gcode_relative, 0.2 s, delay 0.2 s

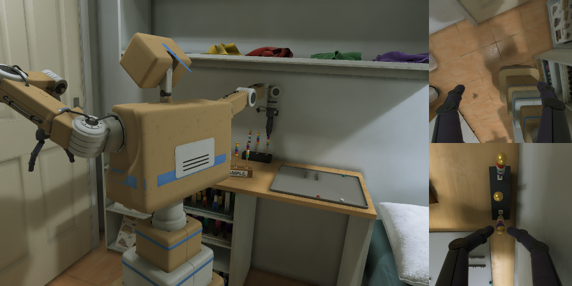R 40 -818 173, 0 1 -100, 25 -97 -1, 22, tips 0 -20 146, 0 19 147. L 409 217 136, 0 0 -100, 0 -100 0, 126, tips 0 75 146, 0 -74 147. Base. Camera -703 688 521, 58 -77 -25, -79 -61 5

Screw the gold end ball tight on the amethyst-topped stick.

T1 G91 G1 X-1.0 Y-0.6 Z0.0 A0.1 B0.0 C23.1 S22.2
